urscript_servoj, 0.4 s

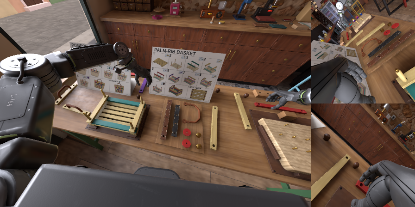R joints 110 82 -126 77 96 -38 1, 516 -574 118, 0 0 -100, 99 -13 0, 38, tips 12 14 104, 18 65 106, 3 65 105, -11 65 102, -24 67 92. L joints 94 38 -103 77 129 -61 -65, 563 120 151, 0 0 -100, 2 100 0, 39, tips 12 -13 105, 18 -65 106, 3 -65 106, -11 -65 102, -23 -67 92. Torso joints 703. Base. Camera 128 5 564, 59 6 -80, 10 -99 0
servoj([1.9211, 1.4296, -2.1990, 1.3441, 1.6716, -0.6588, 0.0174]) # right
rq_move(134) # right
set_thumb([0.012, 0.014, 0.104]) # right
set_index([0.018, 0.065, 0.106]) # right
set_middle([0.003, 0.065, 0.105]) # right
set_ring([-0.011, 0.065, 0.102]) # right
set_little([-0.024, 0.067, 0.092]) # right
servoj([1.6414, 0.6551, -1.7977, 1.3394, 2.2520, -1.0563, -1.1282]) # left
rq_move(131) # left
set_thumb([0.012, -0.013, 0.105]) # left
set_index([0.018, -0.065, 0.106]) # left
set_middle([0.003, -0.065, 0.106]) # left
set_ring([-0.011, -0.065, 0.102]) # left
set_little([-0.023, -0.067, 0.092]) # left
set_torso([0.703])
set_base([0.000, 0.000, 0.0000])

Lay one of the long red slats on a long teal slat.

servoj([1.9259, 1.4325, -2.1986, 1.3526, 1.6594, -0.6622, 0.0280]) # right
rq_move(136) # right
set_little([-0.024, 0.066, 0.092]) # right
servoj([1.6407, 0.6596, -1.7969, 1.3410, 2.2531, -1.0568, -1.1314]) # left
set_little([-0.023, -0.066, 0.092]) # left
set_base([0.036, -0.099, 0.0009])
